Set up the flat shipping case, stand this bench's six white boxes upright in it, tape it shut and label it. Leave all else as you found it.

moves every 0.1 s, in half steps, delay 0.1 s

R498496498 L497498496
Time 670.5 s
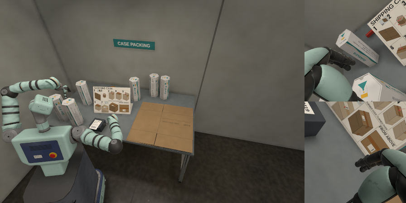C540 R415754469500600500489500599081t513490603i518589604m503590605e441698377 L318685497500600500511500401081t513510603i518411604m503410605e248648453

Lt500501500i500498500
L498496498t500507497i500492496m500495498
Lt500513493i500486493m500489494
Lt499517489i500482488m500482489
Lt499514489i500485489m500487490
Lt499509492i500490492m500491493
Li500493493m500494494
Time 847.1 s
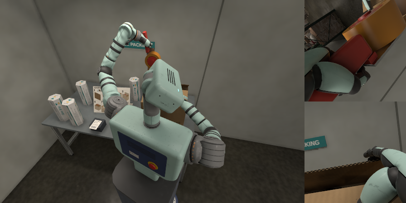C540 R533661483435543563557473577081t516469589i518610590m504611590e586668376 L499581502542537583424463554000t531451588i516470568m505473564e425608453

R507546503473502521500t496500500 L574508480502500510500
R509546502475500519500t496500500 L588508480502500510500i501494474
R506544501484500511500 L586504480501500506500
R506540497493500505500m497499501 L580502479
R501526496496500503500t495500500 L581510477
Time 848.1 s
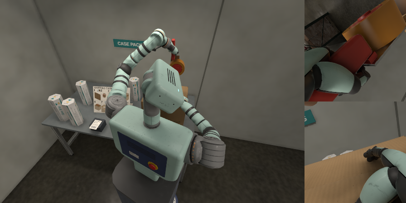C540 R533674483429544555560496580081t518469589i518610590m506611591e585669376 L547592492539538584427457553000t531451588i517470568m505473563e459608458

Rt487500499m494500500 L597530476
R502504498m494500500 L597528476
Rt488500499 L599528475498500498500
Rt488500499m494500500 L597530476
Rt489500498 L593536477
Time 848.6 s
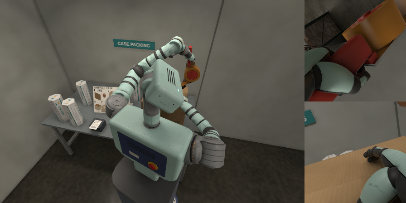C540 R533674484430544556560496580081t513469589i518610590m504611591e584669376 L574601486539539584427458554000t531451588i517470568m505473563e480609454

Rt489499498 L585542478500502500500
L568558483501502506500
Rt490499498 L552574486502500510500
Rm493499500 L541586490503500514500i500493474
L533594492503500516500
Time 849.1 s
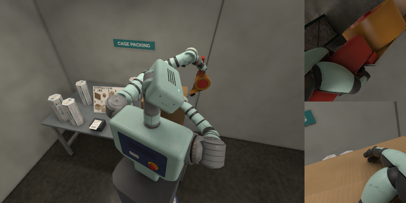C540 R533674484430544556560496580081t512469589i518610590m504611591e584669376 L592620482537539584430452553000t531451588i517470568m505473563e495615447

Rt490499497 L531598492503500516500
Rt491499497 L529590491501500516500
L517554493
Rt492498497m493500500
Rt493498498
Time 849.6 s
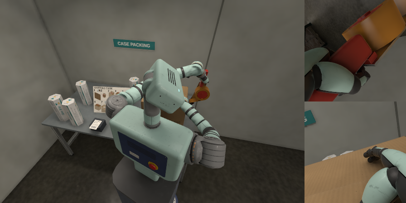C540 R533674484430544556560495580081t512469588i518610590m504610591e584669376 L597638481533541585435444552000t531451588i516470568m505473563e501622443

Lm499489477
L498496500498500502500
L499496506498498511500
L500496510497496519500
L495496507500496520500
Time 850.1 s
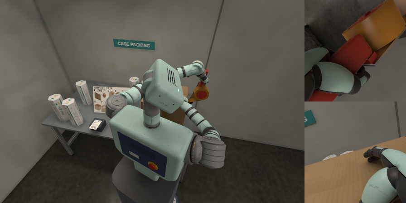C540 R533674483430544556560495580081t512469589i518610590m504610591e584669376 L597639483528544585439440551000t531451588i516470568m504473563e504619440

L488496502501498518500
L482498501503500518500t497484487i501494474
L476500502504500520500t497484487
Rm492501500 L474500505503500518500t498484486
L478496504503502514500
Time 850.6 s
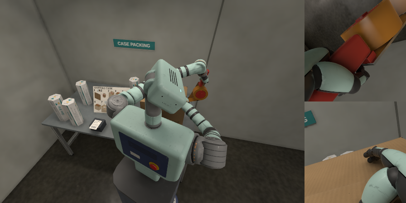C540 R534674483429544555560495580081t512469589i518610590m504610591e584669376 L596639483523545586443434549000t531450588i517470568m504473563e506617439

hold
Rt493497498m492501499
L488494502
L488480502502502512500
Rt496497497 L486464501502502510500m500489477
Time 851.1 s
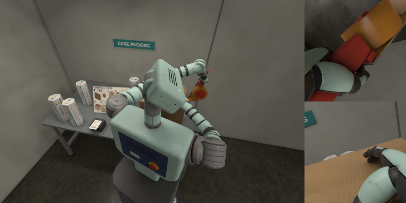C540 R534674483429544555560495580081t513468590i518610590m504610591e585669376 L595637483523545586443434549000t531450588i517470567m504473563e506616439

L486456501501502508500
Rt492498496m492502498 L486456501499502506500
Rt491498496 L484458501501502504500
Rt490498496 L482462503500502502500i500494474
Rt491499497 L478468504499502496500i500493475
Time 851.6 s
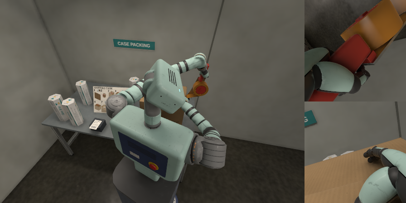C540 R533674483429544555560495580081t513468589i518610590m503611591e585669376 L593627484524545586441436550000t532450588i517470567m505473563e505612439

Rt491499497 L474472503498502490500
Rt490499496 L474478503496502489500m499489477
Rt493498497 L474480505495500487500
L471486505495500483500
Rt496498498 L465490507495500483500i500493474
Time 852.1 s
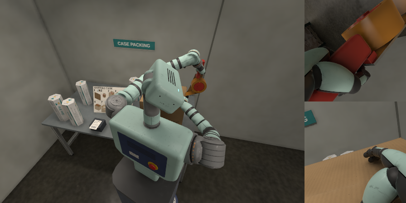C540 R533674483429544555560495580081t510469588i518610590m503611590e584669376 L587622485531543585434446552000t532450588i516470567m504473563e494615448

Rm493500500 L463492507495500483500i500493475
Rt496498498 L463492507494500481500
L461494507494500481500
Rm494500500 L459496508495500483500
Rt494498497 L455496508495500483500
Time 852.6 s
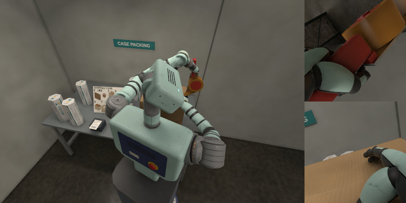C540 R533674483429544555560495580081t512468589i518610590m503611590e585669376 L576621487538540583425461554000t532450588i516470567m504473563e479623455

Rt495498497 L449498510495500483500i501493475
L447500510497500484500t496484485
Rt496499497 L447500510497500484500
L447502512495500483500m500489477
R502498498 L451502511495502485500
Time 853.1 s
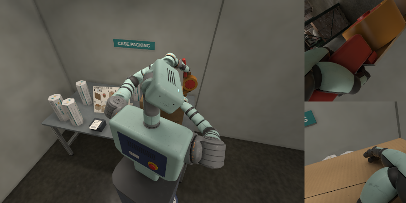C540 R533674483430544556560495580081t511469588i518610590m503611590e585669376 L561621490545536582420475555000t531451588i516470567m504474563e462632459

R505480493 L471500505496500491500
R511462482t499498498m494500501e524488498 L488500502497500496500t496484486
R516468452t502499500m500500501e534502477 L496500499499500496500
R519484425t504499501m505500501e538522454 L493500497499500496500
R516490414e536528442 L489500496499500496500
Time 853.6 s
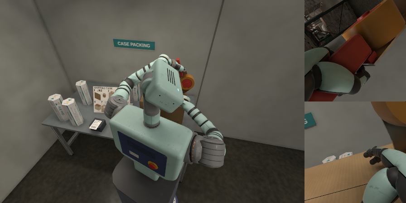C540 R536669475430544556560495580081t510469588i518610590m499611591e591670370 L556621492547535581419482556000t531451588i516470567m505474563e456635459

R514496414t502500501m504499500e534526441 L487502496499500494500
R515496416t501500500e533522439 L488502500499500494500
R514496422e530520442 L488502502499500496500
R507496452e518510464 Lt497484487
R503498481e508502488 L498500498
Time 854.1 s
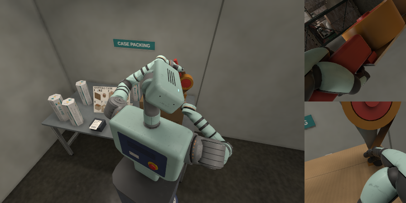C540 R540668455430544556560495580081t513469589i518610590m503610591e598676356 L553622492549534580418486556000t531451588i516470567m505474563e453638458

Re504498499
Lm500489478
Li501493475
hold
R500496498
R500496500
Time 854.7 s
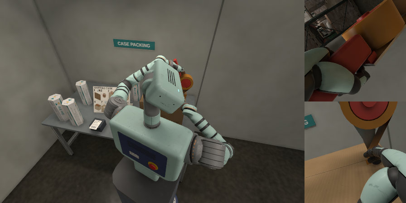C540 R540668455429544555560496580081t513469589i518610590m503610591e599676356 L553622492549534580418486556000t531451588i517470567m505474563e453638458

Lt497485488
hold
hold
R506498497 L470504504501500494500
R509498494 L441508511502500487500
R509498494 L427510514502502487500
